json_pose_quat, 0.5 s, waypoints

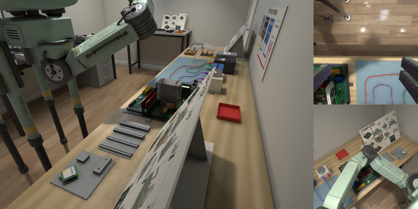R 349 413 239, 0 0 -100, 0 100 0, 120. Base. Camera 824 -478 410, -32 80 -51, 93 37 1
{"arm": {"position": [0.349, 0.413, 0.239], "rotation": [0.000, 0.000, -1.000, 0.000], "gripper": 0.120}, "base": [0.000, 0.000, 0.000]}

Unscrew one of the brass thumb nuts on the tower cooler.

{"arm": {"position": [0.392, 0.370, 0.231], "gripper": 0.080}, "base": [0.001, 0.000, 0.000]}
